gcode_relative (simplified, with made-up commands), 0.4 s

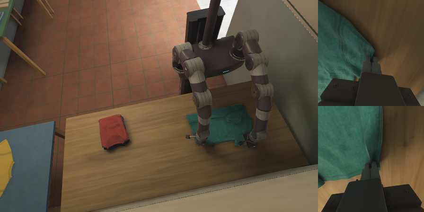R 472 -156 815, 0 0 -100, 100 -2 0, 5. L 556 161 816, 1 0 -100, 100 -1 1, 7. Base. Camera 737 -412 2073, -44 2 -90, 20 98 -7

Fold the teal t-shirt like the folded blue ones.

T1 G91 G1 X-0.5 Y0.1 Z-0.1 A0.2 B0.1 C0.0 S7.4
T2 G91 G1 X-0.9 Y-0.6 Z-0.7 A0.0 B0.0 C0.0 S7.3
